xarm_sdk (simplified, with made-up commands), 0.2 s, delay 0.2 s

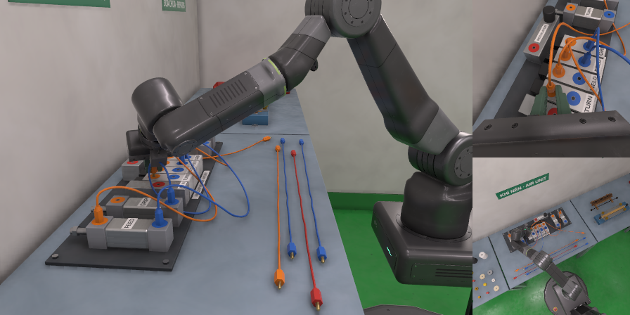R 715 79 882, 28 -59 -75, -91 -42 0, 14. Base. Camera 457 857 1194, 9 -93 -34, -100 -9 -1
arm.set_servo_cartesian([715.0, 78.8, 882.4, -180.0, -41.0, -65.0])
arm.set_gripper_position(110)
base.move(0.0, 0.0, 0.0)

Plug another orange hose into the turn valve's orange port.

arm.set_servo_cartesian([714.5, 77.1, 863.4, -179.9, -39.1, -65.1])
arm.set_gripper_position(2)
base.move(0.0, -0.2, 0.0)
